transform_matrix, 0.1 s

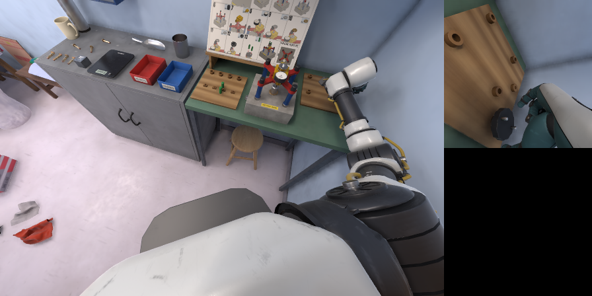R 406 -727 879, -32 -38 -87, 76 -65 0, 45, tips 15 5 124, 15 88 125, 6 43 74, -10 41 66, -22 39 59. Base. Camera 87 -27 1384, 44 -15 -89, -30 -95 2
matrix: 0.567 0.757 -0.324 0.406 0.657 -0.654 -0.377 -0.727 -0.497 0.001 -0.868 0.879; gripper: 0.045; thumb: 0.015 0.005 0.124; index: 0.015 0.088 0.125; middle: 0.006 0.043 0.074; ring: -0.010 0.041 0.066; little: -0.022 0.039 0.059
base: 0.000 0.000 0.000

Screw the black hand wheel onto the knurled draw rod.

matrix: 0.567 0.757 -0.324 0.406 0.656 -0.653 -0.378 -0.728 -0.498 0.001 -0.867 0.857; little: -0.021 0.039 0.059
